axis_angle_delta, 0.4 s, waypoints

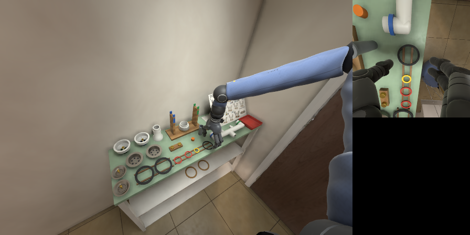R 655 -322 83, 0 0 -100, -93 -36 0, 89, tips 0 -57 177, 15 55 178, -15 55 178. Base. Head -8 38. Camera 142 -19 716, 78 -10 -62, -13 -99 0

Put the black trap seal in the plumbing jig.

position: 1.3 0.0 -6.4; gripper: 8.9; thumb: 0.0 0.0 -0.1; index: 0.0 0.0 0.0; middle: 0.0 0.0 0.0
base: 0.0 0.0 0.0
head: 0.1 0.0
